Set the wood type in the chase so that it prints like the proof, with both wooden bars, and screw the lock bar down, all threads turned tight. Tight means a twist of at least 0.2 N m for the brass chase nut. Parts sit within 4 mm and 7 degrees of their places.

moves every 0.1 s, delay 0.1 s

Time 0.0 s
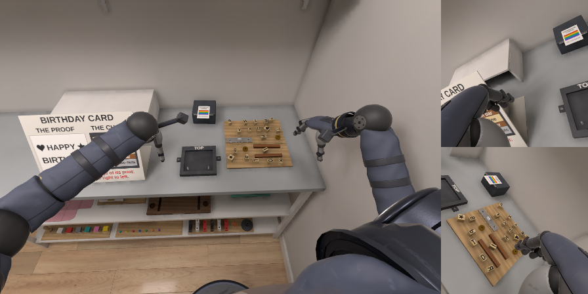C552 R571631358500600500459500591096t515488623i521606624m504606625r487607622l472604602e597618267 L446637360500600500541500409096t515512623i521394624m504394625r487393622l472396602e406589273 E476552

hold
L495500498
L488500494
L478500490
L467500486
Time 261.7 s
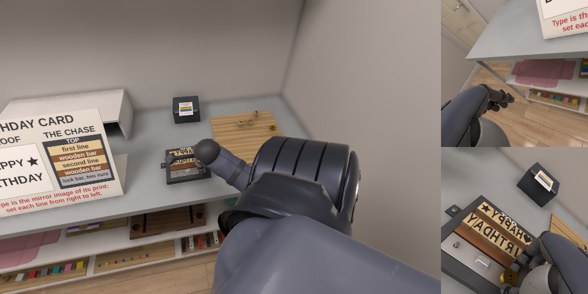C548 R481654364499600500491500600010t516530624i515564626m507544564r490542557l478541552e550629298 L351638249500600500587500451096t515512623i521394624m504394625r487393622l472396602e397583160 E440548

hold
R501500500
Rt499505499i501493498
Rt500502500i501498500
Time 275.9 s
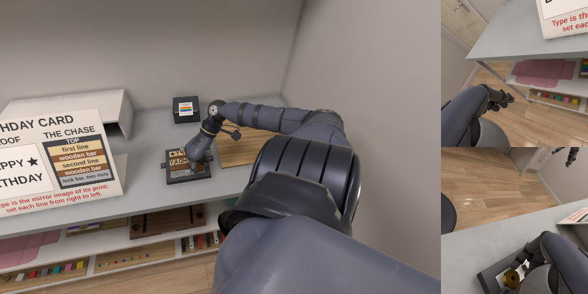C548 R481655363500600501442500418016t516525624i515569626m507544569r490542561l478541555e556590348 L351638249500600500587500451096t515512623i521394624m504394625r487393622l472396602e396583159 E440548

R500499500500449499500r500500502l501498503
R500499500500459499500m500500502r500500502l501499503
R500500500500480499500m500500502
Rm500500502r500500501
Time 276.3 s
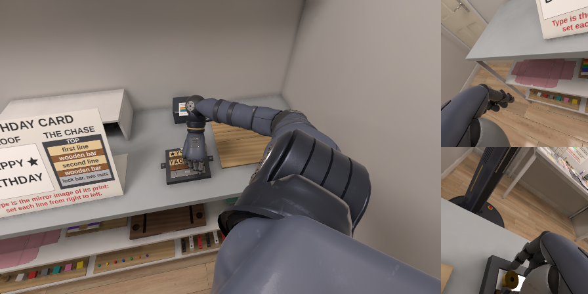C548 R482654363500600500505500400016t515525624i515569626m507544571r490541564l479539558e543593351 L351638249500600500587500451096t515512623i521394624m504394625r487393622l472396602e397583159 E440548

R501500500m500500502r500499501
R500500500500500500500l500500501
Rr500499501
hold
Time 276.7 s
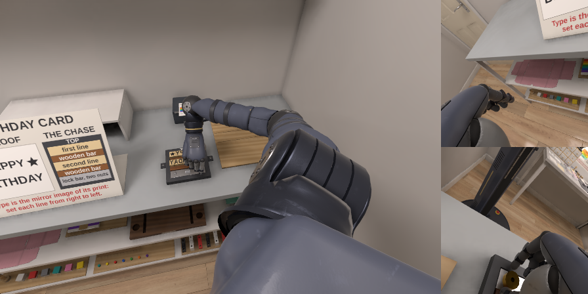C548 R481654363500600500506500400016t515525624i515569626m507543574r490541565l478539559e542593351 L350638249500600500587500451096t515512623i521394624m504394625r487393622l472396602e396583159 E440548

Rt500504500i500494500
hold
Rt500504500i500493500
Rt500499500i501493500
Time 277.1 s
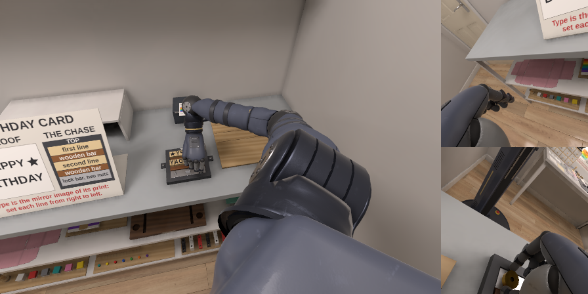C548 R481654363500600500506500400012t515527624i515565626m507544574r490540566l478539560e542593351 L351638249500600500587500451096t515512623i521394624m504394625r487393622l472396602e396583159 E440548

Rt500504499i501495498l501500499
Rt500509498i501491497m500500497r500500497l501500497
R499500501
Rt501509498m500500497r500500497l501500497
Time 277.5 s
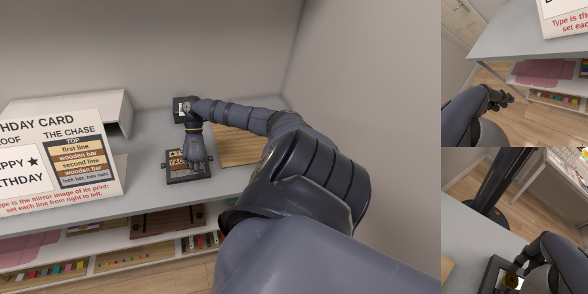C548 R481654363500600500506500400011t515528624i516563626m507544573r490540565l479539559e543593351 L351638249500600500587500451096t515512623i521394624m504394625r487393622l472396602e396583160 E440548

R498500500500510500500m500500497r500500497l501500498
R498500500500530500500m500500497l500500498
R499499500500545500500t500508498i501491497m500500497r500500497l500500498
R500500500500550500500
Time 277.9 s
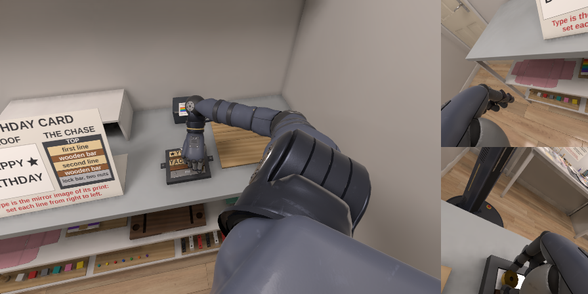C548 R481654363501600500475500403010t516529624i515563626m507544568r490540561l479539555e551592349 L351638249500600500587500451096t515512623i521394624m504394625r487393622l472396602e396583159 E440548

R500500501500551501500m500500497r500501497l500501498e543488486
R500499501500551500500
R500499501501550500500
R499500501501548500500m500501498r500501499l500501499e531494479
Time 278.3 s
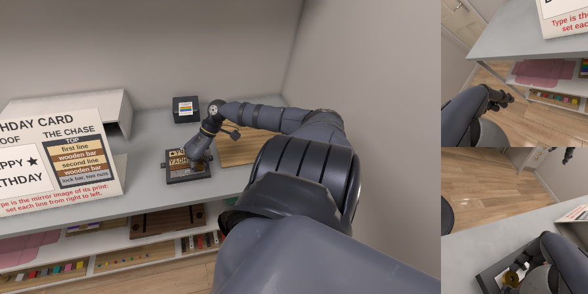C548 R481654363501600500414501449010t515529624i515564626m507544565r490541558l479540553e569585343 L351638249500600500587500451096t515512623i521394624m504394625r487393622l472396602e396583160 E440548

R500500501500546501500e524511472
R500500501500544501500e518523467
R500500500500543500500r499501499e510531465
R500500501500544499500
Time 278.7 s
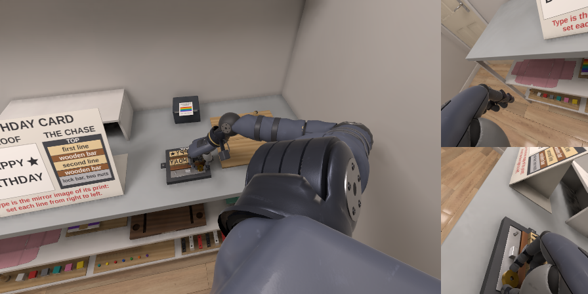C548 R481654363500600499401500515010t515529624i515564625m507545564r490542557l478541552e577594329 L350638249500600500587500451096t515512623i521394624m504394625r487393622l472396602e396583160 E440548

R500500501501547499500e489551455
R501500501501549499500
R501499501501551499500
R501500501501551499500
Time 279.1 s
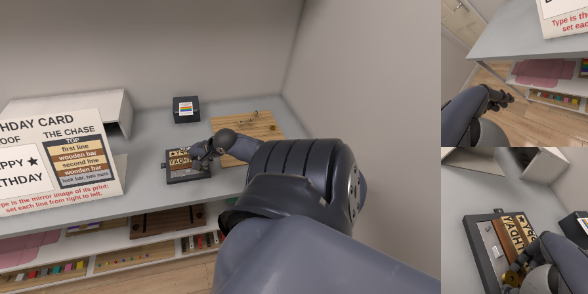C548 R481654364500600499436500577010t516529624i515564625m507545564r489542557l478541552e567617309 L351638249500600500587500451096t515512623i521394624m504394625r487393622l472396602e396583160 E440548

R501500501501550499500
R501499500500535499500
R501499500500514499500
hold
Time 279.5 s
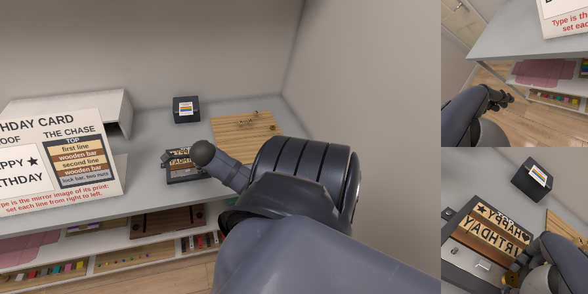C548 R481654363499600499492501600010t515529624i515564625m507545564r489542557l478541552e551628301 L351638249500600500587500451096t515512623i521394624m504394625r487393622l472396602e397583159 E440548

hold
Rt500506499i501491498
Rt500503499i501496499
Rt499500500i500501500
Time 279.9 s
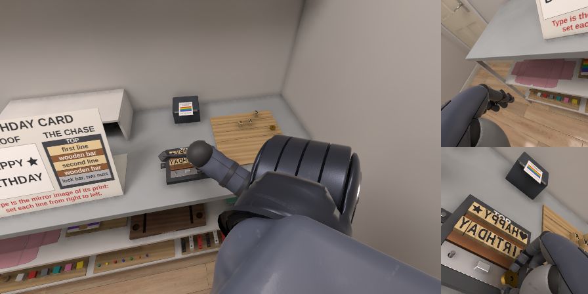C548 R480654363500600500493500600011t515529624i515564626m507545564r489542557l478541552e551628301 L351638249500600500587500451096t515512623i521394624m504394625r487393622l472396602e396583159 E440548

Rt500498500i500502500
Rt500497500i500503500
R501500500500500500500t500497500
Rt500499500i500502500
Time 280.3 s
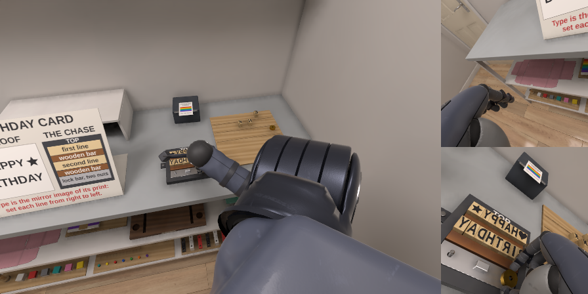C548 R481654364500600500493500600014t515527624i515566626m507545564r489542557l478541552e551628301 L350638249500600500587500451096t515512623i521394624m504394625r487393622l472396602e396583160 E440548

Rm500499505r500498503l500500502
Rm499500506r500498506l500500503
R500500500500484500500m499500506l500499504
R500500500500463500500t500499500m500500502l501498505
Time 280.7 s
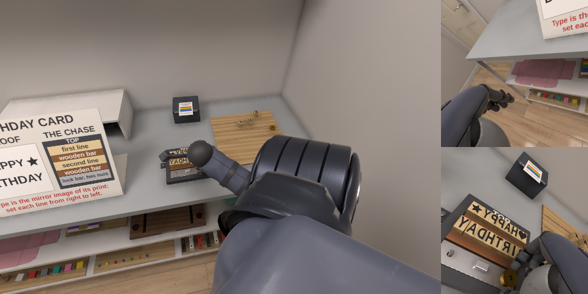C548 R481654364500600500489500599016t515526624i515568626m506544569r490540561l478541554e551628301 L351638249500600500587500451096t515512623i521394624m504394625r487393622l472396602e396583160 E440548

R501500500500452501500m500500502r500500502
R501500500500450501500m500500502r500500502e549452537
R500500500500450501500r500500502
R499500499499451501500m500500502
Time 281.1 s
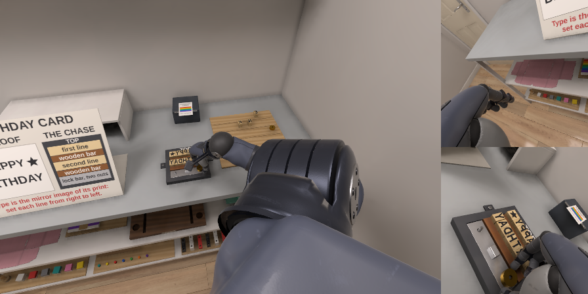C548 R481654364501600501421500561016t515525624i515568626m506544571r490540564l478539559e573607318 L350638249500600500587500451096t515512623i521394624m504394625r487393622l472396602e396583159 E440548

R500500499499453501500e513443549
R500499501499456501500m500500502r500500501e500453543
R500499501500457501500l500500501
R500499501500457501500e483483527
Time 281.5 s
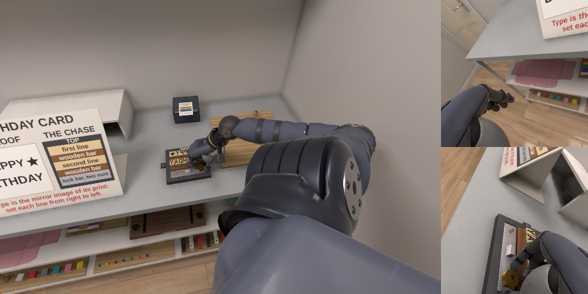C548 R481654363501600500400501496016t515525624i515568626m506544574r490540565l478539559e575586337 L351638249500600500587500451096t515512623i521394624m504394625r487393622l472396602e396583159 E440548

R500499501499456501500
R499499500499453501500
R499499500500451500500
R500499501500450500500
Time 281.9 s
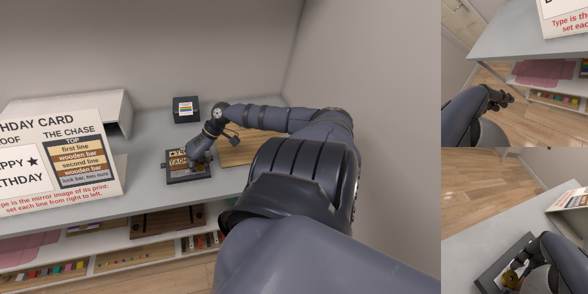C548 R481654363500600501427501432016t515525624i515568626m506544574r490540566l478539560e562587346 L350638249500600500587500451096t515512623i521394624m504394625r487393622l472396602e396583159 E440548

R500500501500449500500
R500500500500449500500
R500500500500452499500
R500499500500469499500
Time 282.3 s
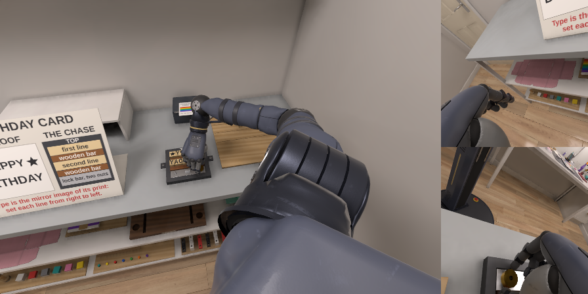C548 R481654364499600500495500400016t515525624i515568626m506544574r490540566l478539560e545592351 L351638249500600500587500451096t515512623i521394624m504394625r487393622l472396602e396583159 E440548

R500499500500489499500
hold
hold
Rt500503500i500496500
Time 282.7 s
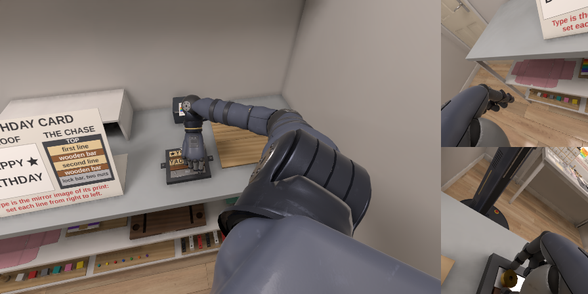C548 R481654364500600500504500400016t515525624i515568626m506544574r490540566l478539560e542593351 L350638249500600500587500451096t515512623i521394624m504394625r487393622l472396602e396583159 E440548

Rt500505500i500494500
R500500499i500494500
Rt500504500i500499499
Rt500503499i500495498
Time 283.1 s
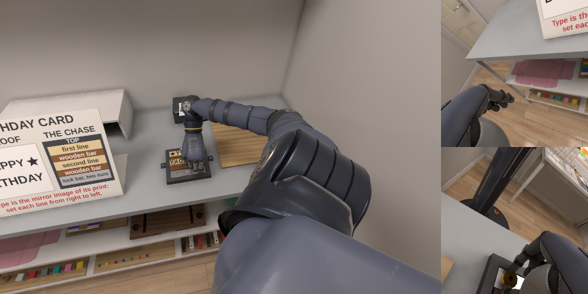C548 R481654364500600500504500400011t515528625i515564626m506544574r490540566l478539560e543593351 L351638249500600500587500451096t515512623i521394624m504394625r487393622l472396602e396583160 E440548

Rt501507498i501491498m500500498r500501498l501500498
Rt501508498i501491498m500500497r500500497
R501500500m500500497l501501497
R501501500500502500500m500500497r500500497
R501501500500519500500m500500497r500500497l501500498
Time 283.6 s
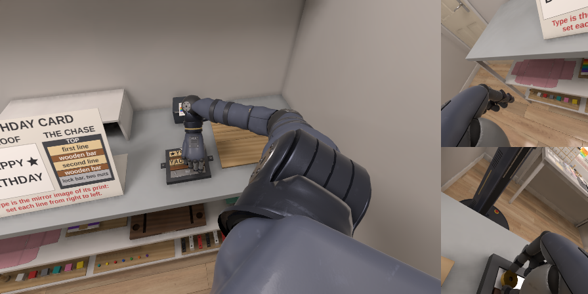C548 R481654364500600500504500400010t515528624i515563625m506544571r490540563l479540557e543593351 L351638249500600500587500451096t515512623i521394624m504394625r487393622l472396602e396583160 E440548

R501500500500539500500m500500497r500500497l500500498
R501500500500548500500
R501501500500550500500m500500497r500501497l500500498
R501500500500551500500
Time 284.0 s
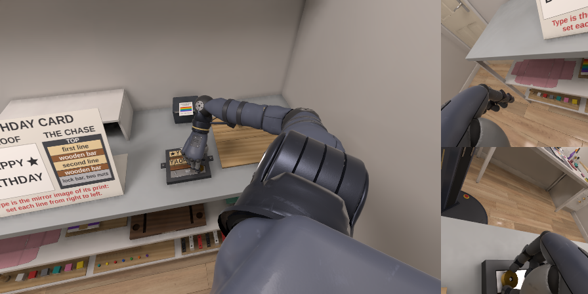C548 R481654363500600500448500414010t514529624i515563625m507544568r490540560l478540555e558588348 L351638249500600500587500451096t515512623i521394624m504394625r487393622l472396602e396583159 E440548

R501500500500551500500t503508498m500500497l500501498e539483484
R501501500500548500500
R501501500500545501500m500500498r500501499e528493482
R501500499500543501500e523516471
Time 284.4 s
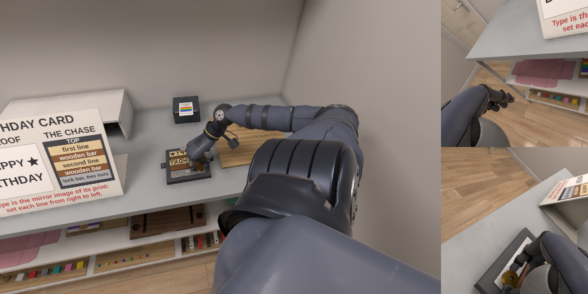C548 R481654363501600500404501472010t514530624i515564626m507544564r490541558l478541552e573582341 L351638249500600500587500451096t515512623i521394624m504394625r487393622l472396602e396584160 E440548

R501500499501542500500e517538459
R501501500501543499500t502506499r500501499l500501499e508545456
R501501500500546499500
R501500500500548500500
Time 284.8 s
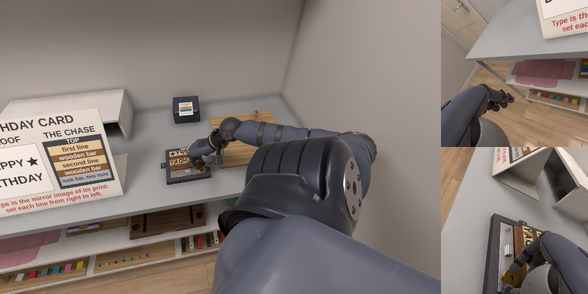C548 R481654363500600499407500536010t515530624i515565626m507544563r490542557l478542552e577600323 L351638249500600500587500451096t515512623i521394624m504394625r487393622l472396602e396583159 E440548

R501501500501550499500
R501501500501551499500
R501500500500551499500
R501500499500546499500
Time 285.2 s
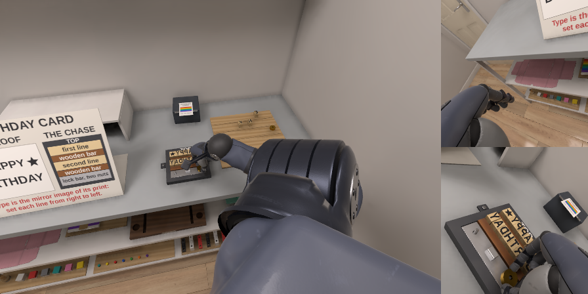C548 R481654364499600500458500591010t517530624i515565626m507544563r490542556l478542551e561622305 L351638249500600500587500451096t515512623i521394624m504394625r487393622l472396602e396583160 E440548

R501500499501527499500
hold
hold
Rt499506498
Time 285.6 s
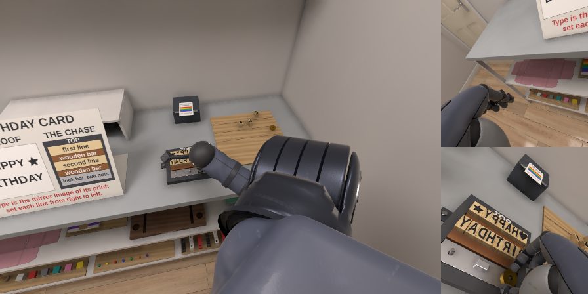C548 R481654363500600500491499600010t517530624i515565626m507544563r490542556l478542551e553627301 L351638249500600500587500451096t515512623i521394624m504394625r487393622l472396602e397583159 E440548

R501500500500500500500
hold
hold
hold
